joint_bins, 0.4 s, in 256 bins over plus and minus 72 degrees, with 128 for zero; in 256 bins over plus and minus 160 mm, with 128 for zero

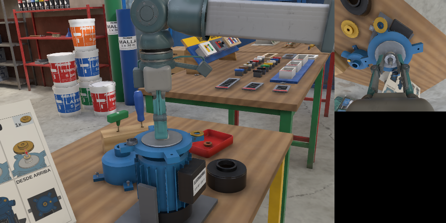R joints -12 96 166 166 0 -96 -20, 821 168 216, 0 0 -100, -53 85 0, 31. Torso joints 613. Base. Camera 490 680 451, 50 -81 -31, -86 -51 -5

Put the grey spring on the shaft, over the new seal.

128 129 128 128 128 127 128 113 128 128 128 128
